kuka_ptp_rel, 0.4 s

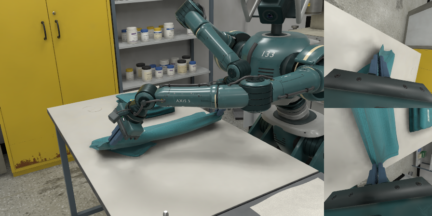R joints 128 -7 -112 113 -53 84 -79, 260 -28 873, 0 -50 -86, -1 -86 50, 5. L joints 91 10 -93 51 100 -49 45, 683 -20 871, 41 -49 -77, 0 -84 54, 5. Torso joints 262. Base. Camera 962 920 1348, -41 -84 -36, -89 46 -5

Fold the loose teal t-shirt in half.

R: PTP_REL {A1 -1.75, A2 -4.77, A3 -0.71, A4 -4.58, A5 0.08, A6 -0.64, A7 0.10}
R: GRIP(6.0)
L: PTP_REL {A1 -0.51, A2 2.21, A3 -0.93, A4 0.35, A5 1.73, A6 -1.05, A7 -3.15}
L: GRIP(0.0)
SET_torso({t1 0.9})
